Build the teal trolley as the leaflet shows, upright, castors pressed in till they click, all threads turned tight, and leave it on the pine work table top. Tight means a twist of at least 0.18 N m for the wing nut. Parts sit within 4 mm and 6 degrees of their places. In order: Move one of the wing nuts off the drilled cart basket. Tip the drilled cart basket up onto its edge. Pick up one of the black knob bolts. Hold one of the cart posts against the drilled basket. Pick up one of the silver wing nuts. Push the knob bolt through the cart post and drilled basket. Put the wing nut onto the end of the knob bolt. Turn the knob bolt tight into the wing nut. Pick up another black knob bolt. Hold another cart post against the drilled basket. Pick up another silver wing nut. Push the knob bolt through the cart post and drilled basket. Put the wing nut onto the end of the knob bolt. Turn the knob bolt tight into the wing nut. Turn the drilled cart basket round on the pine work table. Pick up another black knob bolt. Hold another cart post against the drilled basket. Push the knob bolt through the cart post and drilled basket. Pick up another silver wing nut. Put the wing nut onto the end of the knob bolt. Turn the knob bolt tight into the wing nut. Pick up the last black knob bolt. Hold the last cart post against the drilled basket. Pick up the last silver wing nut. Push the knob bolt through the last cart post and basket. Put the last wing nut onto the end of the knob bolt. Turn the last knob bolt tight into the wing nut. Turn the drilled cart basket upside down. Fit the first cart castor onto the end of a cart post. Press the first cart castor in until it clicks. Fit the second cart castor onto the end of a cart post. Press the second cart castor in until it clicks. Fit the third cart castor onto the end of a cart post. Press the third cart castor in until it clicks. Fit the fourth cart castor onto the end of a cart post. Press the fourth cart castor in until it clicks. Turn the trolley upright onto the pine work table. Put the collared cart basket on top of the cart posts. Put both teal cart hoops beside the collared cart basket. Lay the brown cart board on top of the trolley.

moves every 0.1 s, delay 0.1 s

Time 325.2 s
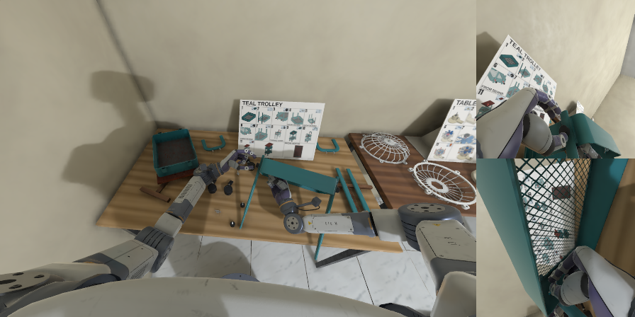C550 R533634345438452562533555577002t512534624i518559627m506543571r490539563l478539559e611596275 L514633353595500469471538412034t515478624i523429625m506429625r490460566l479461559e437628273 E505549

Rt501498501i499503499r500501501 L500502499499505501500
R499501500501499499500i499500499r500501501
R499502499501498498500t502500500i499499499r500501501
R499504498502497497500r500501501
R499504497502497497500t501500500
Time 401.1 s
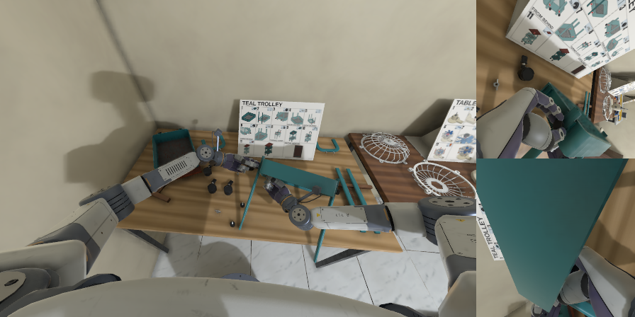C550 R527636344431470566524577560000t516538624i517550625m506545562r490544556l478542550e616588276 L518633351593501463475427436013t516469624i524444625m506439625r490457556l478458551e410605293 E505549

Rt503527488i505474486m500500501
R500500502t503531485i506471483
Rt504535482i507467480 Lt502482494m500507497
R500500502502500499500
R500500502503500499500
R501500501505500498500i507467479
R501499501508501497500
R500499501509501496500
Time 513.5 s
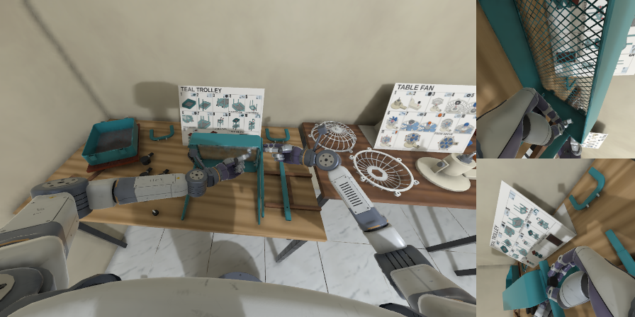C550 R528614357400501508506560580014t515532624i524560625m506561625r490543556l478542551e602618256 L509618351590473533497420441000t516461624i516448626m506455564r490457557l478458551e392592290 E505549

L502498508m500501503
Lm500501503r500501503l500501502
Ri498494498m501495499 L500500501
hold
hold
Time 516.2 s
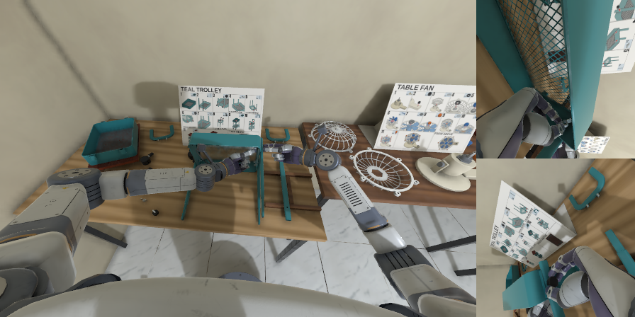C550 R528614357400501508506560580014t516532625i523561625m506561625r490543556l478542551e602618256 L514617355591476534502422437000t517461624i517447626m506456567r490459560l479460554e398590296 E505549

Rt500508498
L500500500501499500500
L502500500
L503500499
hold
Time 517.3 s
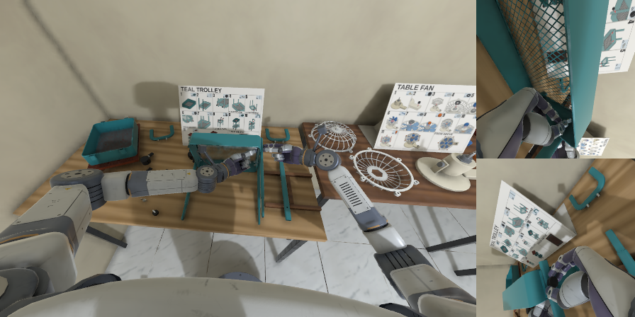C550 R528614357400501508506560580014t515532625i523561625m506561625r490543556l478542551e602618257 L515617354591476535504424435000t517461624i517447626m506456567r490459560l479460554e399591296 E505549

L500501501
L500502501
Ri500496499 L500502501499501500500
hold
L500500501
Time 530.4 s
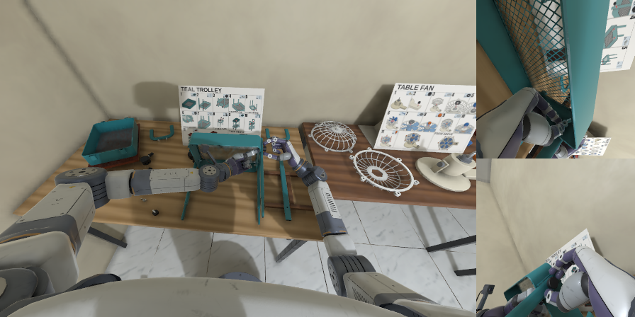C550 R528615357400500506505444583026t515526624i524567626m506567625r490541565l479539559e575630255 L517617355591476534504424435000t516461624i516447626m506456566r490458558l479459553e401591298 E505549

Rt500505500i500493499m500496500r500500501
hold
Rt500505500i500494500m500495500
Rt500505500i500496500m500495500
Rt500501500i500501500m500495500
Ri500501500m500495500
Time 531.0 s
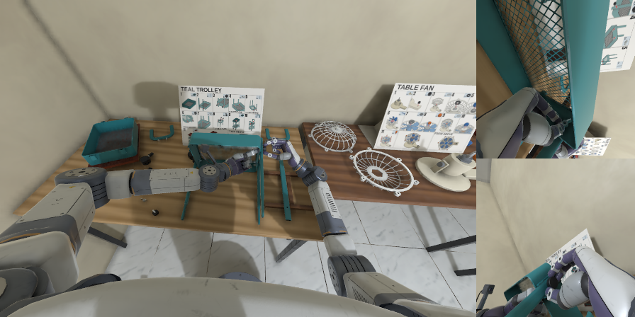C550 R528615357400500506505444583016t514530625i524560626m506561625r490541566l479539559e575630255 L517617355591476534504424435000t516461624i516447626m506456566r490458558l478459553e400591298 E505549

Rt501506498i500497499m500499499
Rt501511497i499494499m500498498r500500498l500500498
Rt501511497r500500497
Rl501500497
Rm500497499r500500497
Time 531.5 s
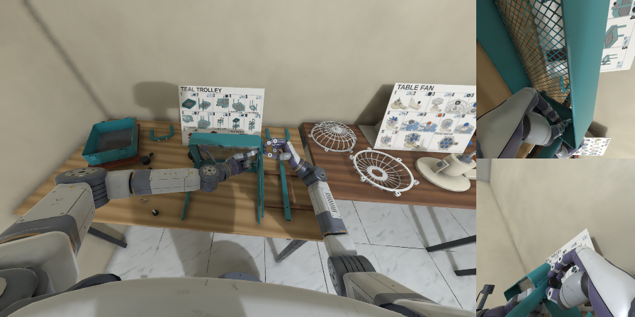C550 R528615357400500506505444583015t514531624i524560626m506561625r490540564l479539558e575630255 L517617355591476534504424435000t516461624i516447626m506456566r490458558l478459553e401591298 E505549

Rr500500497l501501498
R500500500497500500500l500500498 L500500500498500500500
R500500500486500501500r500500497l500500498 L500499500496500500500
R500500500475500501500 L500498499495500500500
R500500500468500502500m500496498r500501497l500501498e543488490 L500499499494500501500
R500500500464500502500 L500499499494500501500
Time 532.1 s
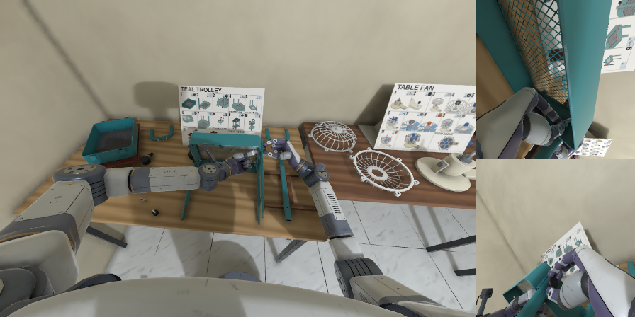C550 R528615357400500506505462592015t514531624i524560626m506561625r490540560l479540554e580630252 L517617355591478535504421439000t516461624i516447626m506456566r490458558l478459553e400589299 E505549

R499500500462500502500 L500500500495500501500
R499500500463500502500t504508498r500501498l500501499 L500500500495500500500
R499501499464500502500t504510498i499495498 L500500500495500500500
R499501500462500503500r500501499l500501499 L500499500495500500500
R499501500461500503500t503509498i499496499r500501499 L500499500495500501500i502508497
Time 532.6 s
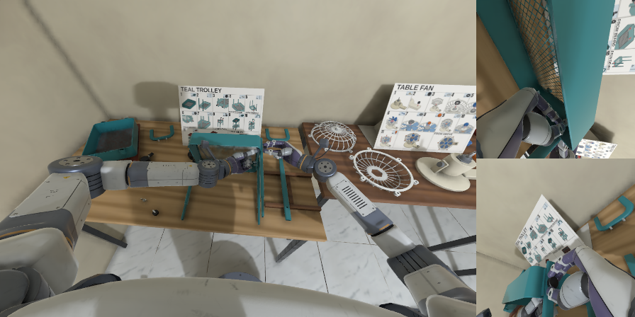C550 R528614357400500506506527596014t514531624i524559625m506561625r490542557l478541552e610611256 L517617355591482537505415447000t517461624i516448626m506456566r490458558l478459553e400583302 E505549

R500500500459500502500 L500499500494500501500i501508497
R500500500454499502500 L500499500493500500500
R499500501451499503500m500496499 L500499500493500500500
R499500501450500503500 L500499500494500501500i501507498
R500500500451500503500t504510498i499495498 L500499500494500501500
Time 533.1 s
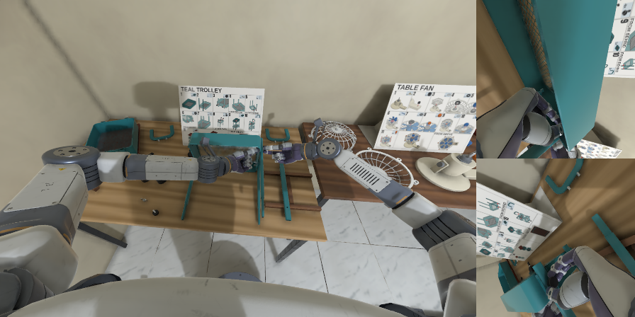C550 R528615357400500506502589546014t514531624i524560626m506561625r490543556l478542551e617593270 L517617354591487539505410457000t517462624i516448626m506456566r490458558l478459553e401577304 E505549

R500499500451499503500t504511497i499494498m500495498e481484533 L500499499493500500500
R499499500450499503500t504512497 L500499499493500500500
R499499501451499503500i499493498 L500499500493500501500
R500500501453499503500 L500499500493500501500
R500500500461500503500 L500499500493501501500
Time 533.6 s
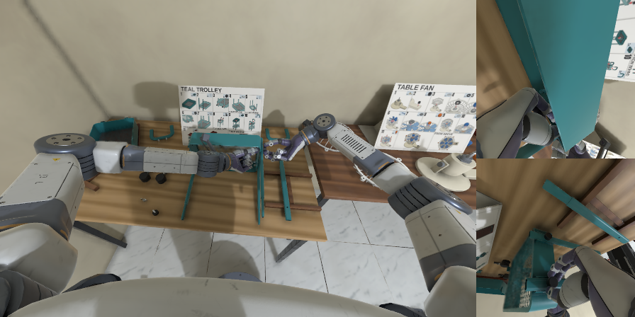C550 R528615357400500506498590456014t515531625i524559626m507561625r490543556l478542551e605586287 L517616354591493540506405469000t517462625i517448626m506456566r490458558l478459553e401570307 E505549

R499500500471500502500 L500499500494501501500
R500499500485500502500t503509497i498495498m499496498
Rt503508498 L500500500499500500500
hold
R500500500500500500500t502508498m500497499
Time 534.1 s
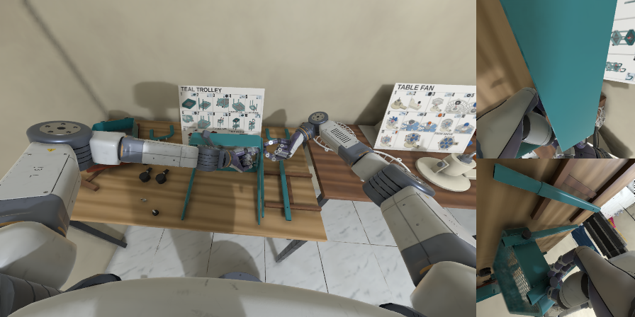C550 R528615357400500506495562422014t515531624i524560625m506561625r490543556l478542551e595586294 L517616354592497540507403477000t517462625i517448626m506456566r490458558l478459553e403564309 E505549

Rt501506499i499496499m500498500
Rt500501500i500499500m500499500
R500500500504500500500t500499500i500502500m500501500
R500500500515500499500t500497500i500504500m500504500
R500500500528500498500t501495500i500507500m500506500r500500501l500500501
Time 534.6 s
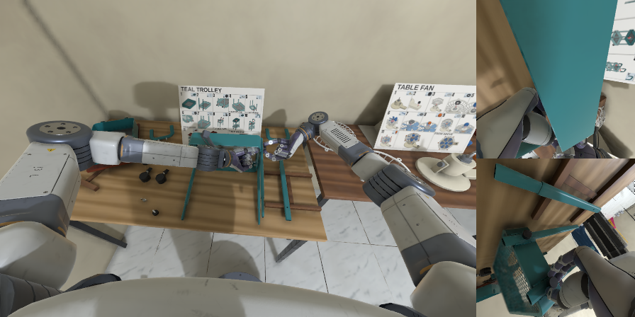C550 R528615357400500506495564423016t515530625i524561626m506562625r490543556l478542551e595586294 L517616354592497540507403477000t517462625i517448626m506456566r490458558l478459553e402564309 E505549

R500500500539500497500i500506500m500506500r500500503l501498503e531501477
R501500499547500497500t500498500r500499503l501497504
R501500499550500497500i500501500r500498507l500499504
R501500500550500497500m500499500l500500503
R500500500550500497500r500500504l500500503e522511468
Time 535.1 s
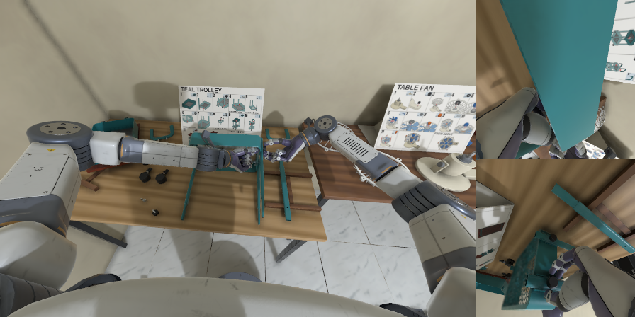C550 R528615357400500506499599487028t515525625i524568626m506568625r490541560l478539555e610588282 L517616354592497540507403477000t516462624i517448626m506456566r490458558l478459553e402564309 E505549

R500500500550500497500t500501500r500500502
R500500500550501497500r500500502l500500502
R500501500548501497500
R500500499544501498500l501500501
R500500500539500498500
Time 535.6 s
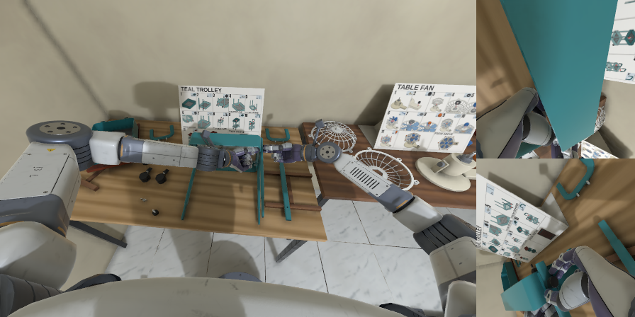C550 R528614357400501505505563577026t515526625i524568626m506567625r490541566l478540559e617600262 L517616354592497540507403477000t516462624i517448626m506456566r490458558l478459553e402564309 E505549

R499500501537500499500
R499502500536500499500
R499501500535501498500
R500501500535501498500
R500502500537500498500
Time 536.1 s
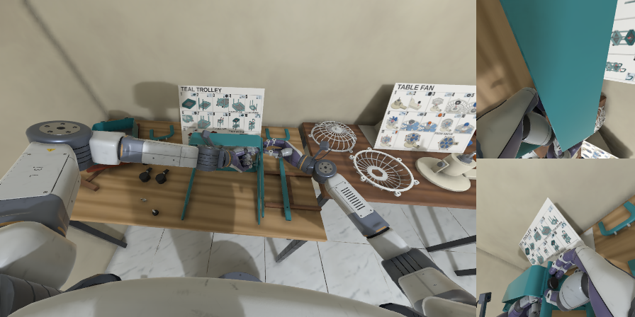C550 R528614357400501506506506600026t515526625i524567625m506567625r490541566l479540559e602619253 L516616354592497540507403477000t516462624i517448626m506456566r490458558l478459553e402564309 E505549

R500502500538500498500
R499501500535500499500
R499501499530500499500
R499500500518500499500
hold
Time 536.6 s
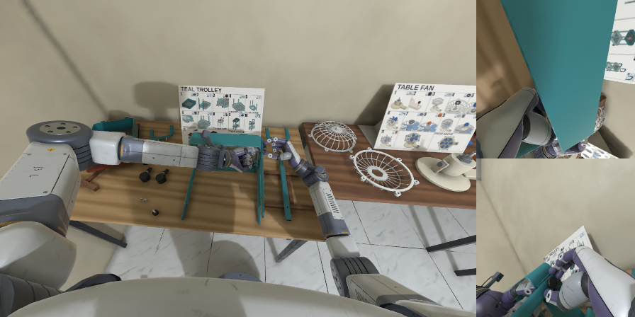C550 R528615357400500506505445583026t515526625i524567626m506567625r490541566l479540559e575630254 L517616354592497540507403477000t516462624i517448626m506456566r490458558l478459553e402564309 E505549

R500499500501500500500
hold
Rt500506500i500494500m500495500
hold
Rt500506500i500494500m500495500
Rt500507499i500494500m500495500
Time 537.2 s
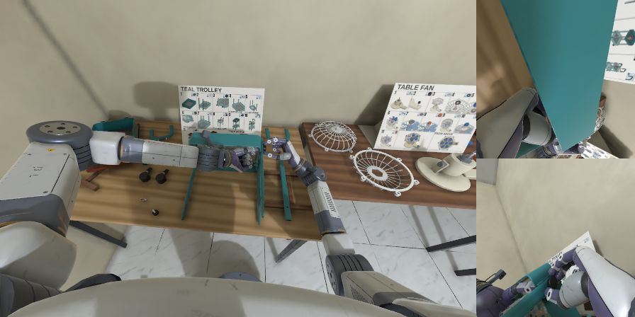C550 R528614357400500506505440580019t515530625i524563626m506563625r490541566l479540559e574630255 L517616354592497540507403477000t516462624i517448626m506456566r490458558l478459553e402564309 E505549

R500500500t500502499i500494500m501500500
Rt500505498i499498499m500499499
Rt501510497i499497498m500497498r500500499l500500499
Rt501512497i499497498m500495498r500500497l500500497
hold
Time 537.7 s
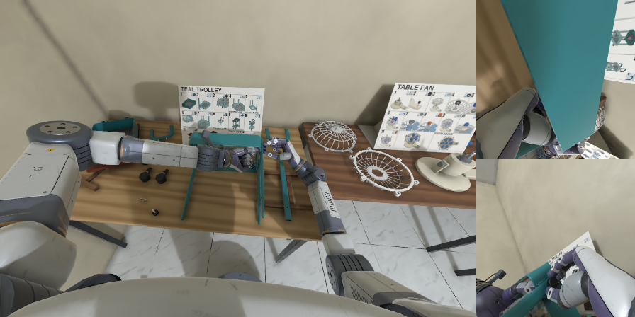C550 R528614357400500506505440580015t515531625i524560626m506562625r490541566l479540559e574630255 L517616354592497540507403477000t516462624i517448626m506456566r490458558l478459553e402564309 E505549

Rt501510498i499496499r500500497
Rr500500497l501501498
Rl501501498
R500500500498500500500r500500497l500501498
R500500500488500501500
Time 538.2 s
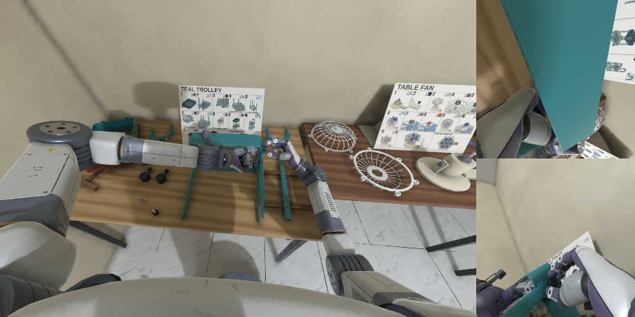C550 R528615357400500506505440580015t515532625i524561626m507562625r490541561l479540555e574630255 L517616354592497540507403477000t516462624i517448626m506456566r490458558l478459553e402564309 E505549

R500500500475500501500t502510497r500500497l500500498
R500499500467500502500e542490487
R500499500462500503500r499501498l500501498
R499499500461500502500e566465504
R499500500462500502500
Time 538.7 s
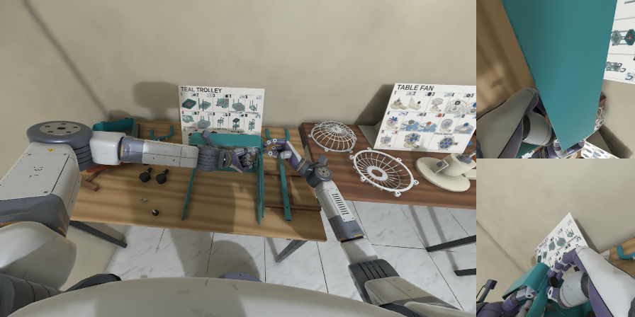C550 R528615357400500506506483598014t514532625i524560626m507562625r490541558l479541552e590626251 L517616354592497540507403477000t517462624i517448626m506456566r490458558l478459553e402564309 E505549

R499500499463500503500t504509498r500502499
R499500499463500503500e545445526
R500500500463500502500 Lm500500499l500500499
R500501500461500502500t503511497i499495498m499495498 Lt498492498
R500500500456500503500t502510497
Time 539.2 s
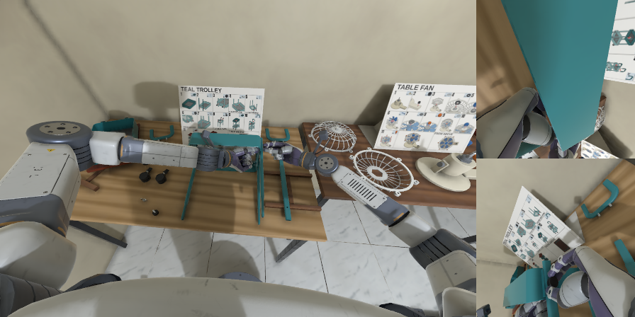C550 R528614357400500506505550587014t515532625i524560626m507562625r490543556l478542552e617600262 L516616354592497540507403477000t517462625i517448626m506456565r490458558l478459553e402564309 E505549

R500500500452500503500 Li501506498
R500500501450500503500
R500500501449499503500
R500500500450499503500t502511497i499495499
R500500500450499503500t503512497l500500499e475487533
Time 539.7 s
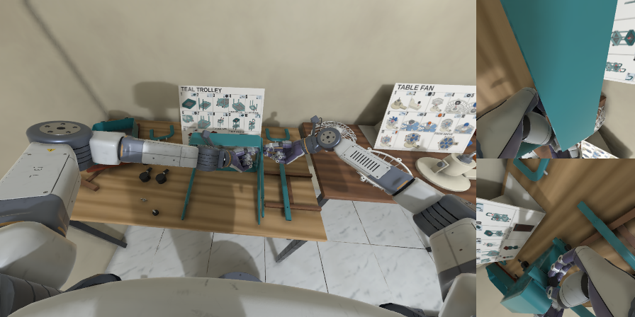C550 R528615357400500506500600506014t515532625i524560625m506562625r490543556l478542552e613586280 L517616354592497540507403477000t517462625i517449626m506456565r490458558l478459552e402564309 E505549

R500500500451499503500t503513496i499494498m500494498
R500500500452499503500t502511497m500495498
R500500500459500503500t502512497m500494498
R500499500469500502500t502513496
R500499499483499501500t502511497m500495498
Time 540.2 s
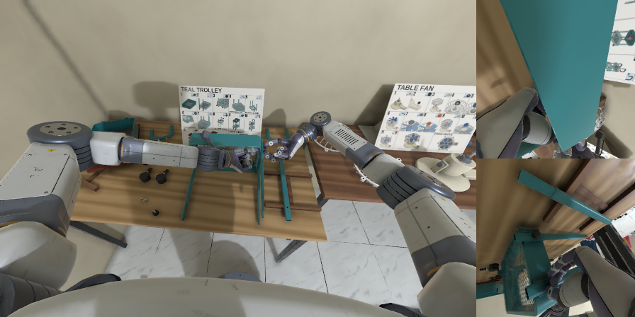C550 R528615357400500506496574433014t515532625i524560625m506562625r490543556l478542551e600584292 L517616354592497540507403477000t517463625i517449625m506456565r490458558l478459552e403564309 E505549

Rt502509498i499496499
R500500499499500501500
hold
Ri499495499m500496499 Lt499491497
Rt501507498i499496499m500497499 Lt499488496i501507498
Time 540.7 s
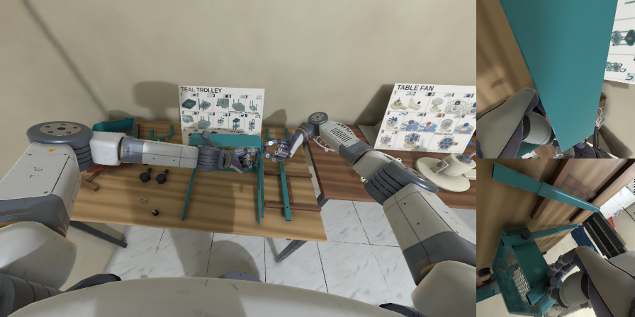C550 R528615357400500506495562422014t516532625i524560625m506562625r490543556l478542551e595584295 L516616354592497540507403477000t517463625i517449625m506456565r490458558l478459552e402564309 E505549

Rt500502500i500499500m500499500 Lt499490496i501506498m500500499r500499499
R500500500502500500500t500499500i500501500m500501500 Lt499491497i501505498
R500500500513500499500t500497500i500504500m500503500 Li501507498m500500501
R500500500525500498500t501495500i500506500m500505500 Lt498493498m500500501
R501500500537500498500t500495500i500506500m500506500r500498503l501498504e531499479 Lt499494498r500501500
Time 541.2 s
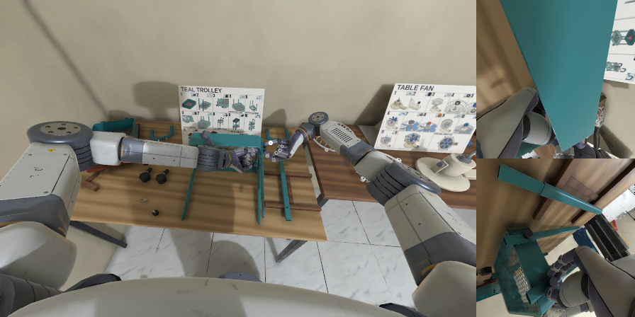C550 R528615357400500506496569427018t515530625i524562626m506563625r490543556l478542551e597584294 L517616354592497540507403477000t516460624i516447626m506456564r490457557l478459552e403564309 E505549

R501500500546500497500t500497499m500502500r500497504l500499503
R501500499550500497500i499501500r500498507l501498506
R501499500551500497500l500499503
R500500500550501497500t500501500r500500504l500500503
R500500500550501497500r500500502l500500502e519512469
